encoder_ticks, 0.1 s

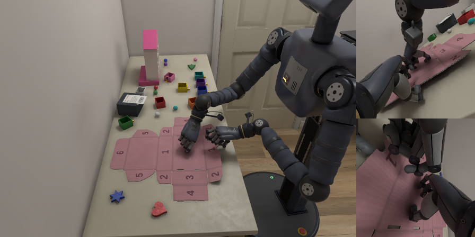R joints 25 14 -38 98 31 -66 -37, 539 -22 1, 35 -11 -93, 33 94 2, 30, tips 12 16 107, 16 78 107, 6 43 74, -10 40 66, -21 39 60. L joints 17 26 -71 122 -38 -72 70, 423 5 31, 51 -10 -85, -84 17 -52, 29, tips 15 -17 106, 16 -78 107, 6 -44 74, -10 -41 66, -22 -39 60. Torso joints 710. Base. Camera 699 831 849, -11 -78 -62, -99 16 -2
2331,2208,1621,3158,2397,1299,1625,30,12,16,107,16,78,107,6,43,74,-10,40,66,-21,39,60,2242,2347,1235,3434,1620,1227,2841,29,15,-17,106,16,-78,107,6,-44,74,-10,-41,66,-22,-39,60,710,0,0,2048

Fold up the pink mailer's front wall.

2321,2209,1616,3132,2401,1315,1615,34,24,12,110,16,79,109,6,43,74,-10,41,66,-21,39,60,2251,2331,1249,3418,1607,1222,2846,26,15,-20,105,16,-78,107,6,-44,74,-10,-41,66,-21,-39,60,708,0,0,2048
